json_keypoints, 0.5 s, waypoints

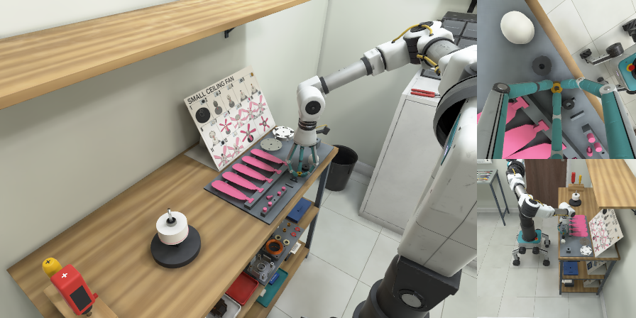R 417 -342 820, 0 0 -100, -44 90 0, 14, tips 0 -13 199, 12 7 199, -11 7 199. Base. Camera 95 470 1544, 47 -63 -61, -80 -60 0
{"arm": {"points": [417.6, -342.3, 940.3, 424.9, -357.2, 820.2, 409.9, -326.7, 820.3], "thumb": [0.0, -13.3, 198.5], "index": [11.8, 7.5, 198.9], "middle": [-10.8, 7.1, 199.1]}, "base": [0.0, 0.0, 0.000]}

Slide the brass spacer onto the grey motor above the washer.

{"arm": {"points": [429.9, -302.5, 990.1, 434.2, -311.2, 870.1, 425.2, -292.9, 870.2], "thumb": [0.0, -3.9, 195.8], "index": [0.0, 0.1, 193.8], "middle": [1.8, -0.6, 194.1]}}
